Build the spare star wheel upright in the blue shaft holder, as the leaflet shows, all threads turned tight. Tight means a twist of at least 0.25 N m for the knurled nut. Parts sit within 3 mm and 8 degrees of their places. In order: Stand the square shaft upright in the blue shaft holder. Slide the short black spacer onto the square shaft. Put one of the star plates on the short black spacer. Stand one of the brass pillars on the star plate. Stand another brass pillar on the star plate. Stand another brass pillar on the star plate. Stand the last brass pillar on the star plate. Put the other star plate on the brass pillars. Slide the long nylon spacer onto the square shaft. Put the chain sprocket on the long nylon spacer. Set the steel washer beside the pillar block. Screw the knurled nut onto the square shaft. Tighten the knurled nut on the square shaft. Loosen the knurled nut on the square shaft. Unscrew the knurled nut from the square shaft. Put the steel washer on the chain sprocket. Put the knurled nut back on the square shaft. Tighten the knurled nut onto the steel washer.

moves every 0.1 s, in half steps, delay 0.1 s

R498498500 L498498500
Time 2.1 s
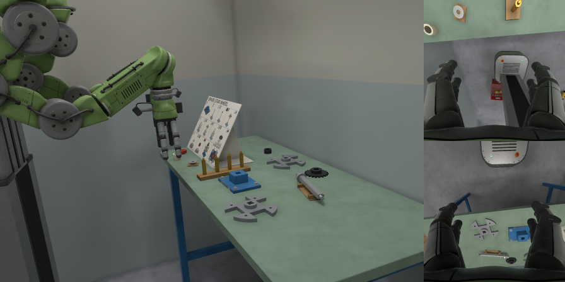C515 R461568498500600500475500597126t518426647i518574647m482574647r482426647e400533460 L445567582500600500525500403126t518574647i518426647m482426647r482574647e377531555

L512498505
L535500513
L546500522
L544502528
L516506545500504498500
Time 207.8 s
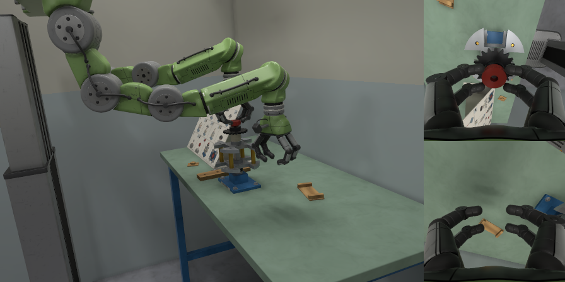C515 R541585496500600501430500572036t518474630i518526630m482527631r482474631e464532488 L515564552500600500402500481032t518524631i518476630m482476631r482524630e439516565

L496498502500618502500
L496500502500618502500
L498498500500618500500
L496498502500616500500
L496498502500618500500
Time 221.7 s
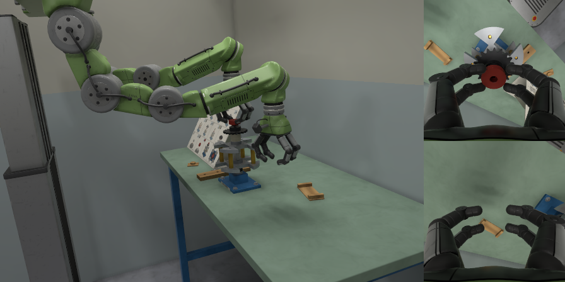C515 R541585496500600501430500572036t518474630i518526630m482527631r482474631e464532488 L514563552500600500424500565030t519525630i518479631m482477630r482524630e440518565

L496498502500618500500
L496498502500616500500
L496498500500616500500
L496498502500616500500
L496500502500618500500e502504500
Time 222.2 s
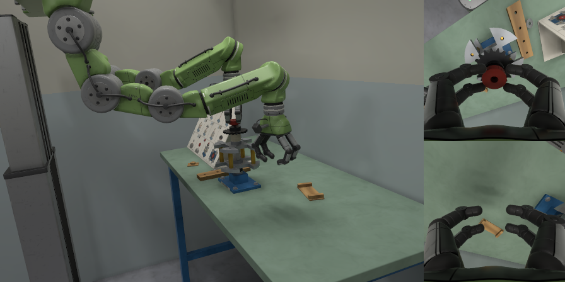C515 R541584496500600501430500572036t518474630i518526630m482527631r482474631e464532488 L514563552499600500524500597029t519525630i518480630m482477630r482524630e441522565

L496498502500618500500t500499500i500496500m500499500
L496498502500618498500e502502500
L496498502500616498500i500497500
Re504500500 L496498502500616500500t499500500e502498500
L498498502500618500500t499497500i500503500m500503500r500497500
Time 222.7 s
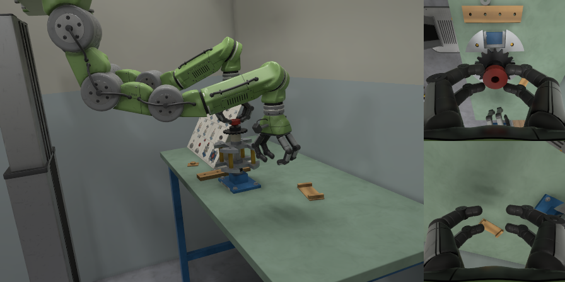C515 R541585496500600501430500572036t518474630i518526630m482527631r482474631e464532488 L514563552500600501600500510032t519524630i518476631m482476630r482524631e441524565

L498498502500618500500t500495500i500505500m500505500r500495500
L496498502500610500500t500495500i500505500r500495500
L496498502500568498500t500501500i500505500m500505500r500501500
Li500505500m500499500
L494498502500502500500t500500499i500501499m500502499r500497499
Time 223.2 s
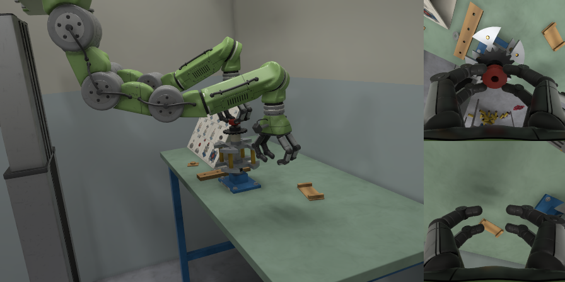C515 R541585496500600501430499572036t518474630i518526630m482527631r482474631e464532488 L515563552501600500573500432024t519521631i518481631m482480631r482521631e442526565

Lt500496498i500504498m500505498r500492497
Lt500494498i500505497m500508497r500489496
Lt500495498m500507497r500491496
L496498502i500506497
hold
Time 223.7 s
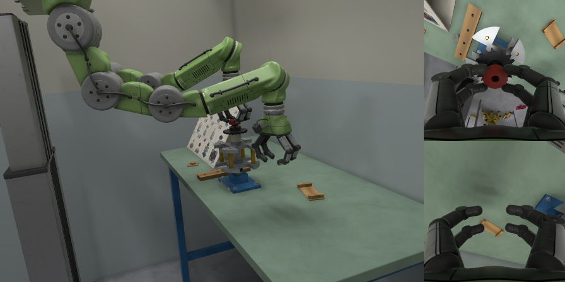C515 R541585496500600501430499572036t518474630i518526630m482527631r482474631e464532488 L515563552501600500572500431024t519521630i518482630m482481630r482521631e442526565

L496498502500492500500
L496498502500452500500
L496498502500406500500
L496498502500386500500
L496498502500384498500t500495498i500508496m500509496r500490496
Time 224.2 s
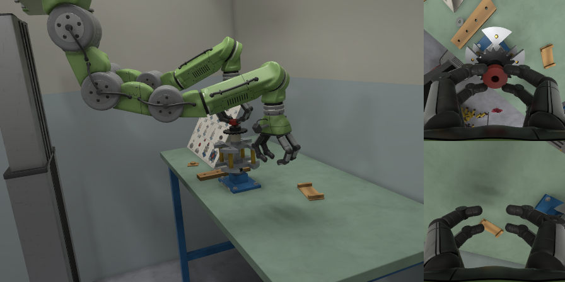C515 R541585495500600501430499572036t518474630i518526630m482527631r482474631e464532488 L514563552500600501596500472023t519521630i518482630m482481630r482521631e441524565

L496498502500382498500t500494497i500509495m500510495r500489495
L496498502500382500500r500488495
L496498502500382500500
L496498502500384500500
L496498502500384500500
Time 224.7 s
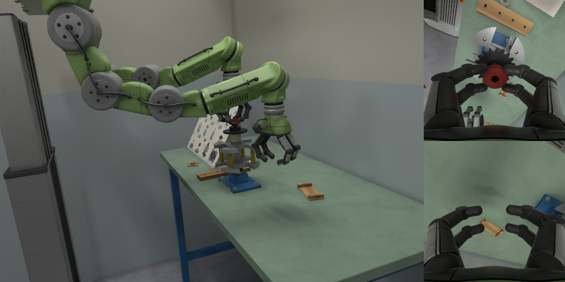C515 R541585496500600501430499572036t518474630i518526630m482527631r482474631e464532488 L514563552500600501559500581023t519521630i518482630m482481630r482521631e440517565

L496498502500382500500
L496498502500382500500
L496498502500382500500e504484502
L496498504500382500500
L496498502498384500500
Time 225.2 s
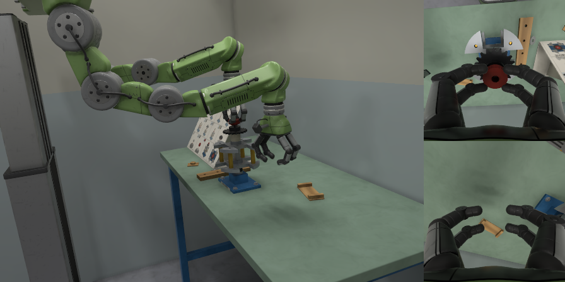C515 R541585496500600501430499572036t518474630i518526630m482527631r482474631e464532488 L514563552499600500463499593023t519521630i518482630m482481630r482521631e439513565

L496498502500384500500
L496498502500382500500e504490502
L496498502500382500500e504504502
L496498504500382500500
Re504496500 L496498504500384500500e502500502
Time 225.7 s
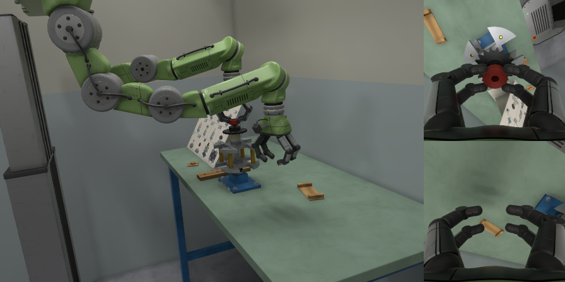C515 R541585496500600501430500572036t518474630i518526630m482527631r482474631e464533488 L515563552500600499400500508023t519521630i518481630m482481630r482521631e439509566

L496498502500384500500e500506502
L496498502500384500500e500500500
L496498502500382500500e500500500
L496498502500382500500e500500500
L496498502500382500500t500496498i500508497m500508497r500491496e498502500
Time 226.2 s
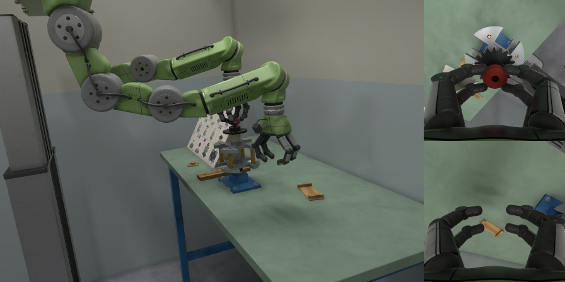C515 R541585496500600501430499572036t518474630i518526630m482527631r482474631e464532488 L515563552500600499449499414023t519521630i518481630m482481630r482521631e438509566

L496498502500382500500t500499499i500503499m500503499r500497499
Re504498500 L494498502500390500500t500501500i500499500m500499500r500501500e500500500
L494500502500432498500t500502500
L496500500500476498500t500502500i500497500m500497500r500502500
Lt500502500i500497500m500497500r500503500
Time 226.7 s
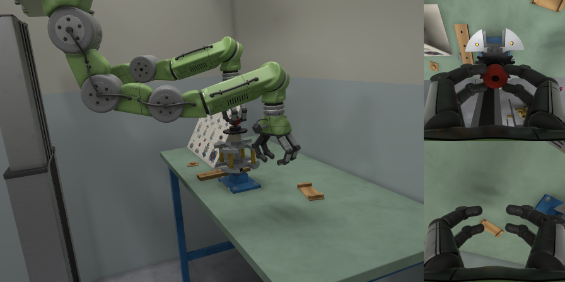C515 R541585496500600501430499572036t518474630i518526630m482527631r482474631e464532488 L514563552501600500532499405027t519523630i518480630m482480630r482522631e438509566

Lt500502500i500497500m500497500
L498498502500510500500
L498498502500550500500i500498500m500498500
L498498502500594500500
L496498502500614500500t500499500
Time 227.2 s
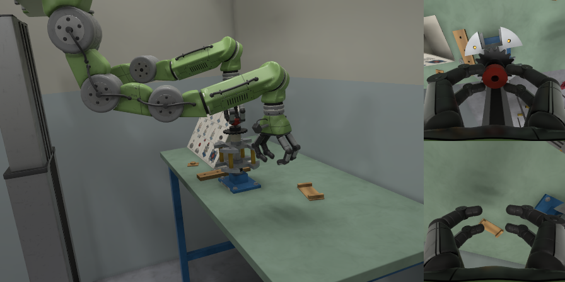C515 R541585496500600501430500572036t518474630i518526630m482527631r482474631e464532488 L515563552501600500507499400032t519525630i518477631m482477630r482524631e438510566

L498496502500618500500
L496498502500616500500
L498498500498616500500
L498500500498616500500
L498498502500616500500
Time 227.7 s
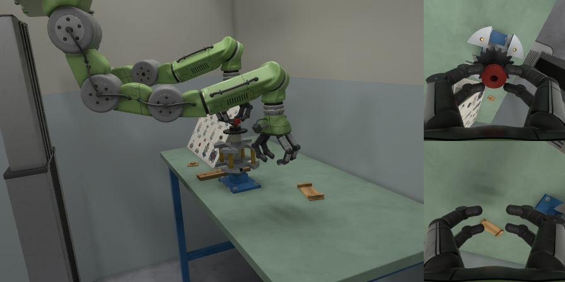C515 R541584496500600501430500572036t518474630i518526630m482527631r482474631e464532488 L515563552500600499413499450031t519524630i518476631m482476630r482524631e439514566

L496498502500618500500
L496498500500618500500
L496500500500616500500
L496498502500616500500
L496498502500618500500
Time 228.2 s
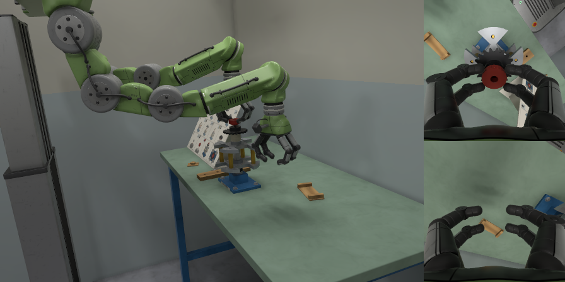C515 R541584496500600501430500572036t518474630i518526630m482527631r482474631e464532488 L515563552499600500417499556031t519524630i518476631m482476630r482524631e441517565

L496498502498618500500
L496498502498616500500
L496498502500616500500
L496498500500616498500
L496498500500618498500e502504498
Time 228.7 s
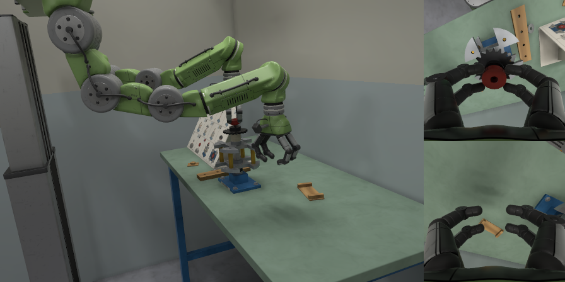C515 R541585496500600501430500572036t518474630i518526630m482527631r482474631e464532488 L514563552499600500524500597031t519524630i518476631m482476630r482524631e442522565

L496498502500618500500
L496500502500618500500e502500500
Re504508500 L496500502500618500500e502498500
L496498502500616500500
L496498504500616498500e502506502
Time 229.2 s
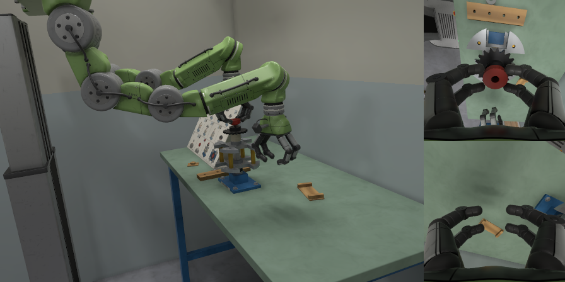C515 R541585496500600501430500572036t518474630i518526630m482527631r482474631e464533488 L514563552500600501598500521031t519524630i518476631m482476630r482524631e441523565

L498496502500618498500t500497500i500503500m500503500r500497499
L496498502500618500500t500495500i500505500m500505500r500495499e504504500
L496498502500610500500i500505500r500495500
L496498502500568500500t500502500i500505500m500505500r500500501
L496498502500524500500i500505500m500502500r500501500
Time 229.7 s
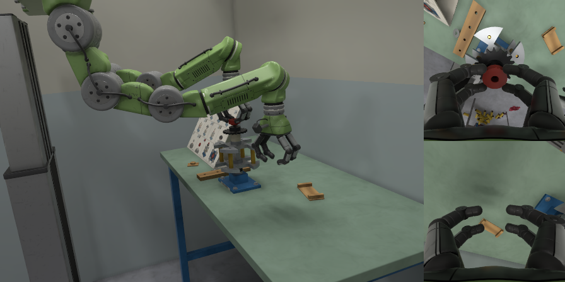C515 R541585496500600501430499572036t518474630i518526630m482527631r482474631e464532488 L515563552501600500575500434023t519520631i518481631m482480630r482521631e441524565

Li500502500m500499500
Lt500497499i500503498m500503499r500494498
Lt500494498i500507496m500507497r500490496
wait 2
Li500508496m500507497
L496498502500492498500
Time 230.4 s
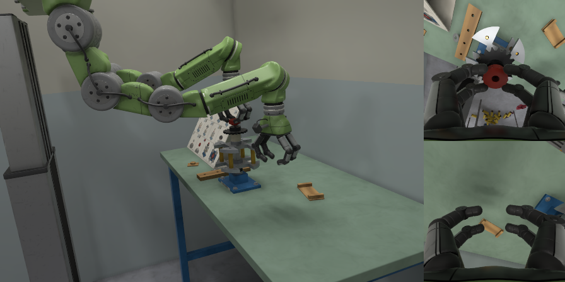C515 R541585496500600501430499572036t518474630i518526630m482527631r482474631e464532488 L514563552500600500572500431023t519521630i518482631m482482630r482521631e441525565

L496498502500450498500r500491496
L496498502500406500500i500509496
L496498502498386500500t500495498i500509495m500508496r500490496
L496498502500382500500t500494497i500510494m500509495r500489495
L498498502500382500500i500511494m500510495
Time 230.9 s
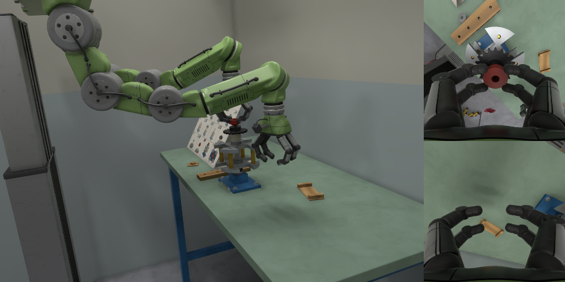C515 R541585495500600501430499572036t518474630i518526630m482527631r482474631e464532488 L514563552501600500600499493023t519521630i518482631m482482630r482521631e440521565

L498498502500382500500
L496498502500382500500r500488495
L496498502500384500500
L496498502500384500500
L496498502500382500500
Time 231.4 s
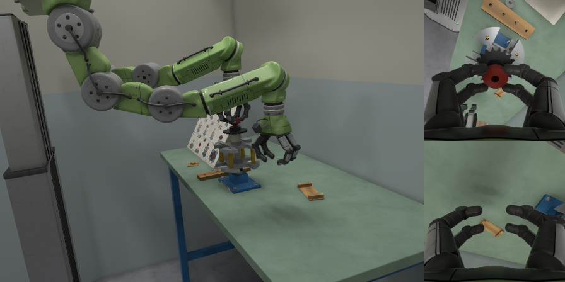C515 R541585495500600501430499572036t518474630i518526630m482527631r482474631e464532488 L514563552500600501559499581023t519521630i518482631m482482630r482521631e440516565

L496498504500382500500
L496498504500382500500
L496498502498382500500e504484502
L496498502498382500500e506494502
L496498504500384500500
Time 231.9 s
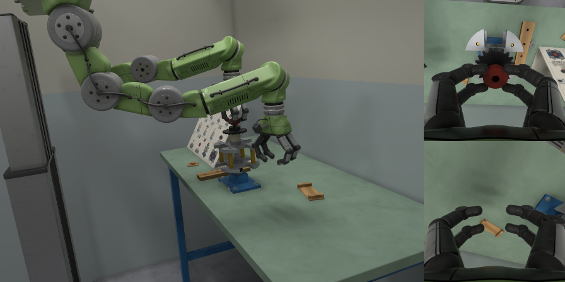C515 R541585496500600501430499572036t518474630i518526630m482527631r482474631e464532488 L515563552499600500444500583023t519521630i518482631m482482630r482521631e439510566

L496498502500382500500e504496500
L496498502500382500500e504504500
L496498502500384500500e504502500
L496498502500382500500e500500502
L496498502500382500500e502498502
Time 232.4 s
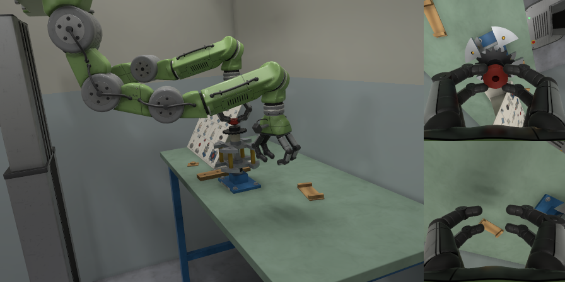C515 R541585496500600501430500572036t518474630i518526630m482527631r482474631e464533488 L515563552500600499400500498023t519521630i518482631m482482630r482521631e439509566

L496498502500382500500t499494497i500510495e500500502
L494498502500382500500e500500502
L494498502500382500500e500500500
L496500502500384500500t500495498i500508497m500507497r500491496e502500500
L496500502500382500500t500498499i500503499m500503499r500497499e504500500
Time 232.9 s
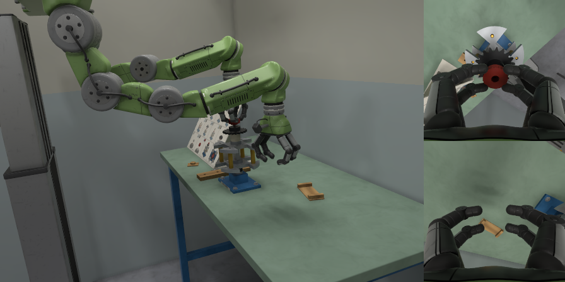C515 R541584496500600501430499572036t518474630i518526630m482527631r482474631e464532488 L515562552500600499459499409023t519521630i518482631m482482630r482521631e438509566

L496500502500390500500t500501500i500499500m500499500r500501500
L496500502500432500500t500502500e498496500
L496500500500476500500t500502500i500498500m500498500r500502500
Lt500503500i500497500m500497500r500503500
Lt500503500i500497500m500497500r500503500
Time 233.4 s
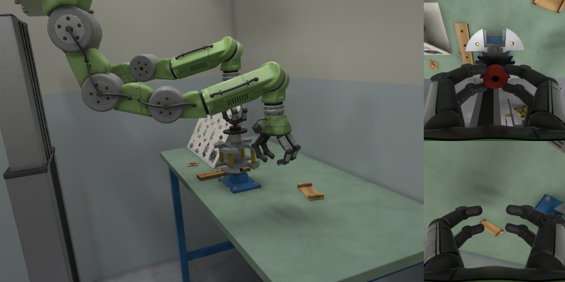C515 R541585496500600501430500572036t518474630i518526630m482527631r482474631e464533488 L514563552500600500532500405027t519523630i518480631m482480630r482523631e438508566

Lt500501500i500497500r500501500
L496496502500508498500m500498500
L496496502500550498500i500498500m500498500
L498498502500594500500
Re504496500 L498500502500614500500e510522501
